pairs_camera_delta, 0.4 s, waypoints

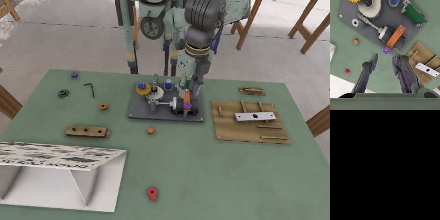R 78 -67 559, -4 61 79, 85 -40 35, 38. Base. Camera 1411, 4 -60 -80

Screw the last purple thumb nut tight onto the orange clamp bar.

position x=-89 y=-46 z=+5 rotation rx=+0.6 ry=-7.5 rz=-10.0 grip=+6
